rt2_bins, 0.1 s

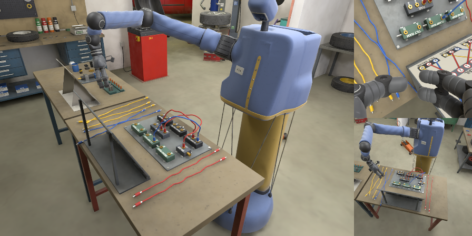R 810 -450 279, 0 33 -95, 47 84 29, 16, tips 0 -20 159, 15 19 160, -15 18 160. Base. Camera 1272 783 830, -53 -68 -51, -79 61 1

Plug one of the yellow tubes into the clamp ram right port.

0 146 116 122 118 125 143 229 128 128 128 128 128 128 128 128 128 128 128 128
